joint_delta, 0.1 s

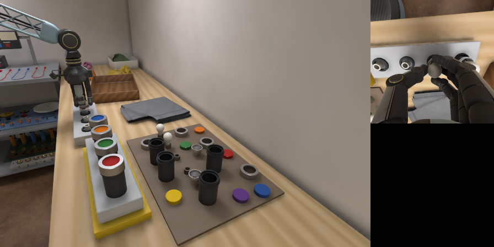R joints -45 72 -67 102 -105 -65 104, 731 20 903, 1 0 -100, 90 44 0, 25, tips 0 -20 175, 30 8 175, 0 28 180, -30 8 175. Torso joints 584. Camera -123 -554 1279, 88 9 -46, 11 -99 2

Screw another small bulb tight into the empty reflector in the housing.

R499501499498499498510485t500513495i500501500m500479494r500501500
